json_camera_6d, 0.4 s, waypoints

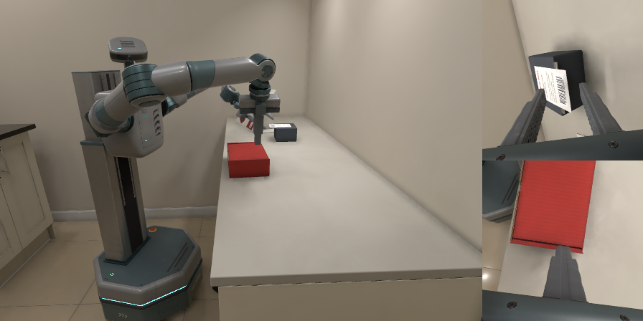R 58 -71 993, 0 80 59, 100 -5 7, 0. L 143 -204 1504, 81 55 19, -59 76 28, 54. Base. Camera 1274, -2 -94 -34
{"right": {"position": [0.058, -0.071, 0.993], "rotation": [-0.083, -0.593, 0.801, 0.997, -0.047, 0.069], "gripper": 0.000}, "left": {"position": [0.143, -0.204, 1.504], "rotation": [-0.010, 0.340, -0.940, -0.586, 0.760, 0.281], "gripper": 0.054}, "base": [0.000, 0.000, 0.000]}

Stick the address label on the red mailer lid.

{"right": {"position": [0.058, -0.071, 0.993], "rotation": [-0.083, -0.594, 0.800, 0.997, -0.047, 0.068], "gripper": 0.000}, "left": {"position": [0.165, -0.205, 1.504], "rotation": [-0.019, 0.340, -0.940, -0.587, 0.758, 0.286], "gripper": 0.054}, "base": [0.000, 0.000, 0.000]}
